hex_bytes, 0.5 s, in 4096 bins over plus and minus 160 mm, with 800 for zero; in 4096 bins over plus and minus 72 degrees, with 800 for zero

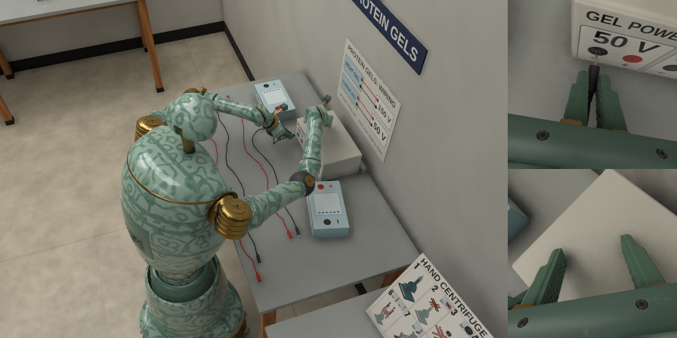R 262 1369 1418, 19 75 63, 96 0 -29, 59. L 138 1445 1416, 62 76 21, 31 1 -95, 10. Base. Camera 1495, -1 76 65, 100 1 0

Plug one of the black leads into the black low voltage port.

8008008008008008007558867FF86F8047FB803FEE800800800
